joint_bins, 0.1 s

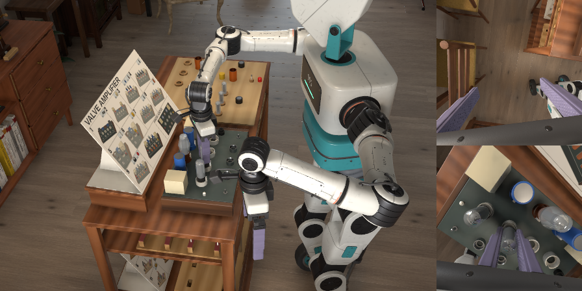R joints 93 12 -93 82 93 -88 57, 481 -13 113, 0 0 -100, 22 -98 0, 27. L joints 121 76 -101 99 -79 108 -156, 400 441 248, 0 0 -100, 0 -100 0, 128. Torso joints 401. Base. Camera 546 1246 1233, -7 -76 -65, -99 12 -4

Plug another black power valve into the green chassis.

127 128 127 128 127 129 128 2 128 128 128 128 128 128 128 255 128 128 128 128
